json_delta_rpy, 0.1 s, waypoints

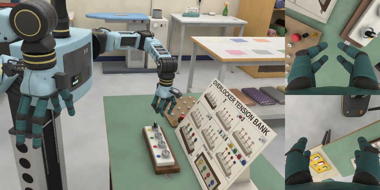R 260 -397 348, 0 0 -100, 0 100 0, 112, tips 19 -66 131, 19 66 131, -19 66 131, -19 -66 131. L 408 209 87, 0 0 -100, -56 -83 0, 21, tips 18 19 131, 19 -19 131, -19 -19 131, -19 19 131. Base. Camera 578 -807 660, -23 87 -44, 96 28 5

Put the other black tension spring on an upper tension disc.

{"right": {"position": {"x": 0.0, "y": 0.0, "z": 0.1}, "rotation": {"roll": 0.0, "pitch": -0.1, "yaw": 0.0}}, "left": {"position": {"x": 19.3, "y": 55.9, "z": -22.8}, "rotation": {"roll": -0.1, "pitch": 0.2, "yaw": 23.3}, "grip": 0.20, "thumb": {"thumb_x": 0.0, "thumb_y": 0.5, "thumb_z": 0.0}, "index": {"index_x": 0.0, "index_y": -0.2, "index_z": -0.2}, "middle": {"middle_x": 0.0, "middle_y": 0.4, "middle_z": -0.4}, "ring": {"ring_x": 0.0, "ring_y": -0.2, "ring_z": -0.1}}, "base": {"forward": -0.1, "left": 0.0, "turn_left": 0.0}}
